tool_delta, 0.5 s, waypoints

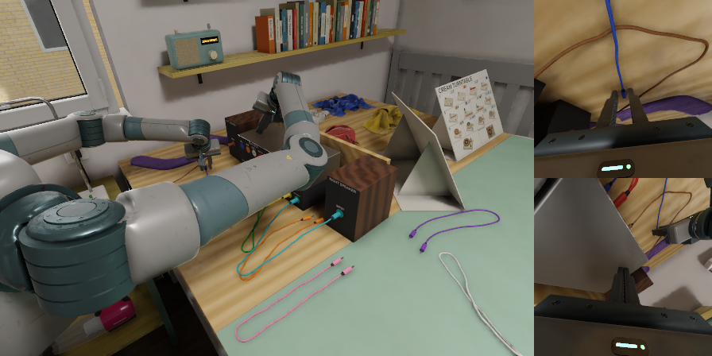R -54 416 1023, -39 75 54, -87 -49 4, 1. L -295 576 1045, -16 82 55, -96 0 -27, 24. Base. Camera 595, -3 53 85, 100 7 0

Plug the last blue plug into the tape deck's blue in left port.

R510491517501503501506 L496499506500500500500 B500500500
